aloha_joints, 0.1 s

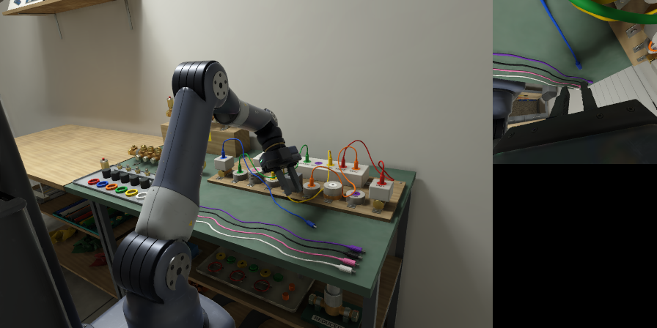R joints -6 42 71 -33 96 -47, 496 -78 955, -36 -58 -73, 85 -53 0, 24. Torso joints 431. Base. Camera -235 -432 1362, 77 53 -37, 54 -84 -8
[-0.099, 0.733, 1.239, -0.579, 1.674, -0.818, 0.22, 0.431, 0.000, 0.000, 0.000]

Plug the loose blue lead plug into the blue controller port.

[-0.119, 0.805, 1.296, -0.717, 1.623, -0.799, 0.22, 0.431, 0.000, 0.000, 0.000]
